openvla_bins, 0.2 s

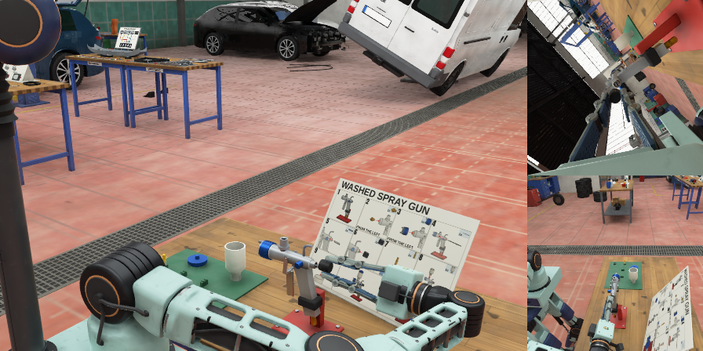R 152 202 1185, -79 -20 58, -25 97 -1, 24. Base. Camera 743, 0 -95 -31

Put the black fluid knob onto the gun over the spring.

128 131 129 128 128 128 0 128 128 128
